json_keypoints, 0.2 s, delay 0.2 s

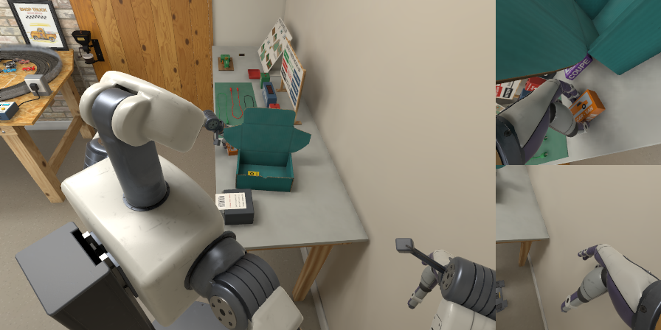R 384 -477 326, 0 0 -100, 100 0 0, 96, tips 15 -12 123, 23 106 124, 6 106 125, -10 40 66, -21 39 60. L 666 379 21, 15 21 -97, -81 59 0, 43, tips 15 -17 125, 24 -75 126, 6 -75 126, -10 -40 67, -21 -39 60. Base. Camera -76 -330 915, 55 44 -71, 67 -74 5
{"right": {"points": [384.1, -476.6, 446.0, 326.1, -476.6, 326.0, 442.1, -476.5, 326.0], "thumb": [15.0, -12.3, 123.0], "index": [23.2, 105.5, 124.3], "middle": [5.9, 106.3, 125.3], "ring": [-9.9, 40.3, 66.1], "little": [-21.3, 39.4, 59.6]}, "left": {"points": [647.4, 353.3, 136.8, 640.3, 397.4, 21.0, 691.5, 359.9, 21.0], "thumb": [15.4, -16.6, 124.8], "index": [23.6, -75.2, 125.8], "middle": [6.4, -74.9, 125.6], "ring": [-10.0, -40.1, 66.6], "little": [-21.3, -39.2, 59.8]}, "base": [0.0, 0.0, 0.000]}

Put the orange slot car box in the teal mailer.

{"right": {"points": [384.1, -476.9, 445.8, 326.1, -476.9, 325.8, 442.1, -476.8, 325.8], "thumb": [14.9, -12.0, 123.1], "index": [23.1, 105.7, 124.2], "middle": [6.0, 106.3, 125.3], "ring": [-9.8, 40.5, 66.2], "little": [-21.1, 39.5, 59.6]}, "left": {"points": [647.2, 353.3, 137.0, 647.8, 392.0, 21.2, 684.0, 365.4, 21.2], "thumb": [18.1, -51.7, 113.4], "index": [22.4, -57.8, 121.6], "middle": [5.4, -58.4, 119.7], "ring": [-10.0, -40.1, 63.6], "little": [-21.3, -39.2, 56.9]}, "base": [-0.1, 0.0, 0.000]}
